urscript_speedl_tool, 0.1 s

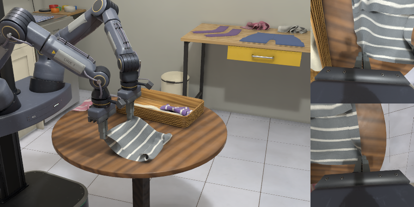R -189 652 1245, 0 100 0, -45 0 -89, 2. L -102 651 1410, 0 100 0, -45 0 -89, 2. Camera 731, 0 39 92, 100 0 0

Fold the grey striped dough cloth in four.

speedl(in_tool([-0.030, -0.007, -0.105, 0.00, 0.00, 0.00]), a=5) # right
rq_move(255) # right
speedl(in_tool([-0.035, -0.001, -0.104, 0.00, 0.00, 0.00]), a=5) # left
rq_move(255) # left
